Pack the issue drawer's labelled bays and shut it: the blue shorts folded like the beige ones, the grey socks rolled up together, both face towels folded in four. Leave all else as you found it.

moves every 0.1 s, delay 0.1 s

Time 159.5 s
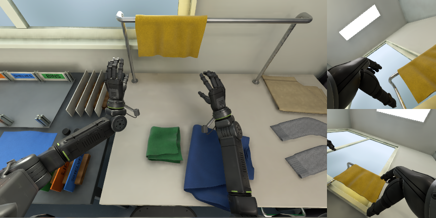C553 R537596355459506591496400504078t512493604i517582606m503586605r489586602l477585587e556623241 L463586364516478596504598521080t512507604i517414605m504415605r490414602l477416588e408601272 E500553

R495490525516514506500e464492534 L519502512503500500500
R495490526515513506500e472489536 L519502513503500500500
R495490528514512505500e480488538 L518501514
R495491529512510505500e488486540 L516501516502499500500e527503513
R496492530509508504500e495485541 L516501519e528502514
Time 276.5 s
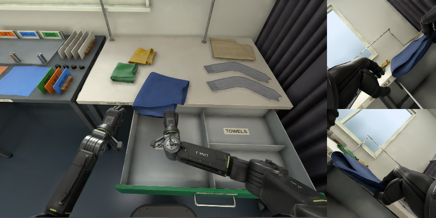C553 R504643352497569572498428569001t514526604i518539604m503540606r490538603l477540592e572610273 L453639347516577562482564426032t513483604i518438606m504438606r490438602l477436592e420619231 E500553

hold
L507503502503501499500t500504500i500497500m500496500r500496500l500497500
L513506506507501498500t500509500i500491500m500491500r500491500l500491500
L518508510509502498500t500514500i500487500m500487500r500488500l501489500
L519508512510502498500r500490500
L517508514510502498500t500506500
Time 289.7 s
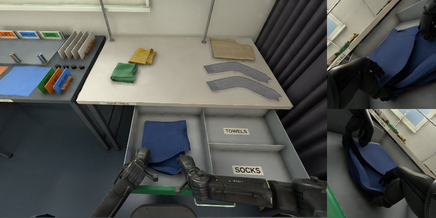C553 R520676300497599510472489596035t513515604i517563605m503562605r490563602l477564592e596605259 L480675310501599510487510401035t513484604i518437606m503437606r490437602l477435592e434621221 E500553

R500496497499500500500 L500497493501500500500
R500491496498500499500 L499493490
R500486496497500499500 L499488488502500500500
R501479497 L499483489504500499500
R502473497500500500500 L499477492506501499500
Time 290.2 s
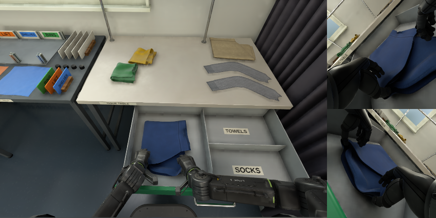C553 R521673299498600508472492596035t513515604i517563605m503562605r490563602l477564592e597604259 L480673306501599512487512402035t513484604i518437606m503437606r490437602l477435592e433620218 E500553

R505463499505500501500e515487500 L499467497509501499500e499495483
R507455500510500503500e519484497 L498457502511500499500
R509449503513500504500 L496451506513500498500
R512447505515500504500 L494449509514500498500
R516449510515499504500 L491450513514501498500
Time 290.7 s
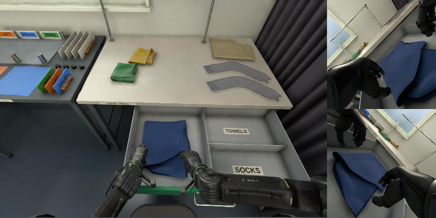C553 R523656300495598518473481594035t513516604i517563605m503562605r490563602l477564592e603598259 L479657307504597525487526404035t513484604i518437606m503437606r490437602l477435592e432618211 E500553

R521452516514498504500 L488452518514501498500
R526455523513497504500 L483454524513502498500
R531457529513497504500 L479455530512503498500
R536458536513496504500 L475456535511505498500
R538461538512495504500 L473459536510505498500
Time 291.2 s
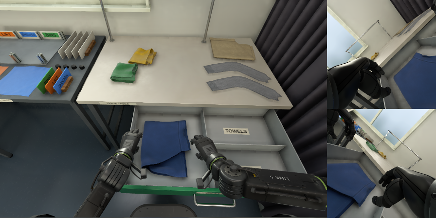C553 R533637309488593536472462588035t513516604i517563605m503562605r490563602l477564592e614586255 L473638317507590542485543411035t513484604i518437606m503437606r490437602l477435592e426618214 E500553

R529473528509496503500 L479471527
L488484514
R506494504 L495493505502501500500
hold
L500499499501500500500
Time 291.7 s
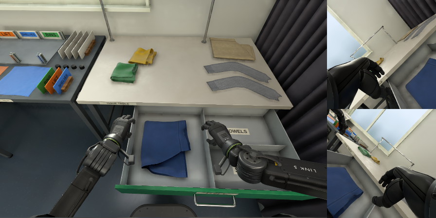C553 R542629318484588544469453583035t513516604i517563605m503562605r490563602l477564592e622574252 L467628325510587548482549415035t513484604i518437606m503437606r490437602l477435592e416616223 E500553

L500500499
hold
hold
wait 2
B503504500
B508511499
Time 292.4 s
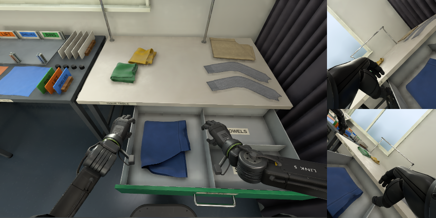C553 R542628318484588544469453583035t513516604i517563605m503562605r490563602l477564592e622574252 L467628325510587549482550415035t513484604i518437606m503437606r490437602l477435592e416616223 E500553

B515518499
B521525498
B526532498
B530538498
B534543497
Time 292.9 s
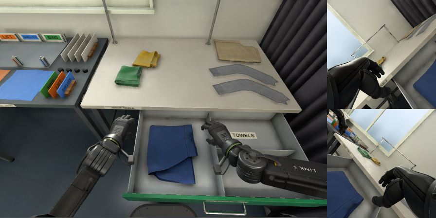C553 R541628318484588544470453583035t513516604i517563605m503562605r490563602l477564592e621574252 L466628326510587549482550415035t513484604i518437606m503437606r490437602l477435592e415616223 E500553

B537547497
B540551497
B542553497
B543553496
B542553496
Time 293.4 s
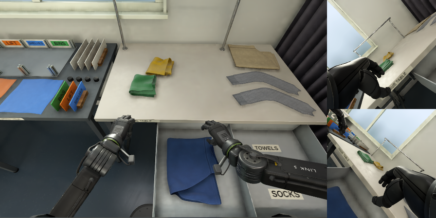C553 R542628318484588544469453583035t513516604i517563605m503562605r490563602l477564592e621574252 L467628326510587549482550415035t513484604i518437606m503437606r490437602l477435592e416616223 E500553

B541552497
B540550497
B537546497
B533542497
B529537498
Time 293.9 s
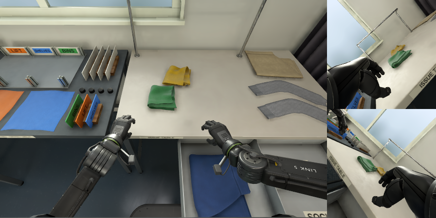C553 R542628318484588544469453583035t513516604i517563605m503562605r490563602l477564592e622574251 L467629325511587549482550415035t513484604i518437606m503437606r490437602l477435592e417616223 E500553

B525531498
B519524498
B513517499
B507509499
hold
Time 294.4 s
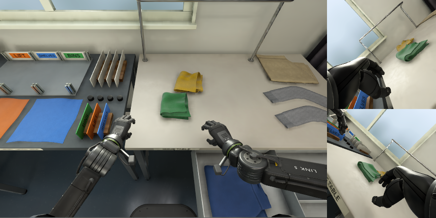C553 R542628317484588544469453583035t513516604i517563605m503562605r490563602l477564592e623574251 L467629325511587549482550415035t513484604i518437606m503437606r490437602l477435592e417616222 E500553

hold
R501500499
hold
hold
hold
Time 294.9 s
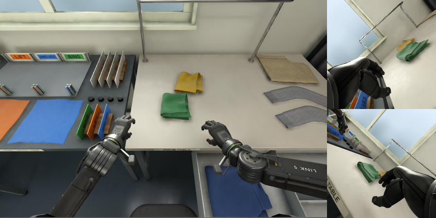C553 R542629318484588544470453583035t513516604i517563605m503562605r490563602l477564592e621574252 L467628325510587549482550415035t513484604i518437606m503437606r490437602l477435592e416616223 E500553

hold
hold
R502498500t500505500i500495500m500495500r500495500l500496500 L513499510497500501500
R504497501500501500500 L526499522494500501500
R507497504499502500500t500501500i500499500m501500500l500496500 L535498530492500501500
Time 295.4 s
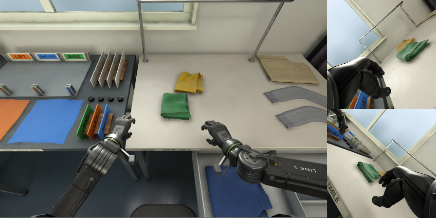C553 R542628318484588544469453583033t513517604i517562605m503561605r490562602l477563592e622574252 L468629326510587548482549415035t513484604i518437606m503437606r490437602l477435592e417617225 E500553

R509496507498503499500t500509498i500496499m500498499 L539497532491500502500
R510496511498503499500t500501500i500499500m500499500 L539497532491500502500
R510495513498503499500t500504500i500497500m500498500 L539497531491500502500e533502554
R510495516498504499500t501510498i500493499m500497500 L538497531491500501500e523494559
R510495519497504499500t500498500i501500500m500500501 L537497531491500502500e515487562
